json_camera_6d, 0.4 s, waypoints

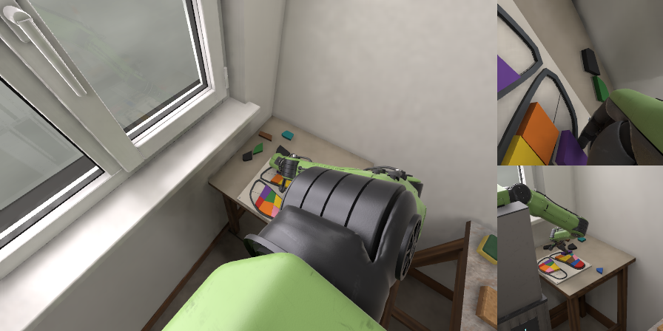R 156 14 886, 46 22 86, -70 -51 51, 16, tips 15 25 124, 16 70 125, 6 43 69, -10 41 61. Base. Head -49 56. Camera 779, 0 -57 -82
{"arm": {"position": [0.156, 0.014, 0.886], "rotation": [-0.548, 0.833, 0.075, -0.699, -0.506, 0.505], "gripper": 0.016, "thumb": [0.015, 0.025, 0.124], "index": [0.016, 0.070, 0.125], "middle": [0.006, 0.043, 0.069], "ring": [-0.010, 0.041, 0.061]}, "base": [0.000, 0.000, 0.000], "head": [-0.851, 0.969]}

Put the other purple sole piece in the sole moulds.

{"arm": {"position": [0.156, 0.018, 0.884], "rotation": [-0.550, 0.832, 0.072, -0.698, -0.505, 0.507], "gripper": 0.001, "thumb": [0.016, 0.030, 0.124], "index": [0.015, 0.066, 0.125], "middle": [0.006, 0.043, 0.069], "ring": [-0.010, 0.041, 0.062]}, "base": [0.000, 0.000, 0.000], "head": [-0.844, 0.969]}
